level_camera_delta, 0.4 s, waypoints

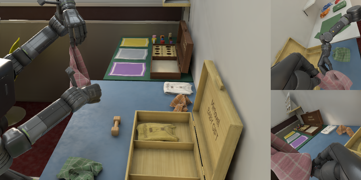R -219 536 1009, -44 46 78, 87 0 49, 0, tips 13 42 125, 22 54 127, 4 54 127, -13 53 122, -29 54 111. L -265 343 1074, 2 100 -4, -47 5 88, 0, tips 14 -45 124, 21 -52 126, 3 -46 125, -13 -47 121, -28 -49 109. Base. Camera 1561, -1 47 88, 100 1 0

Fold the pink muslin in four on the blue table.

R500500500500500500560t502467499i499529499m500530499r500532499l501530499 L500500500t506470484i498522490m502507496r500500500l500499500 B500500500
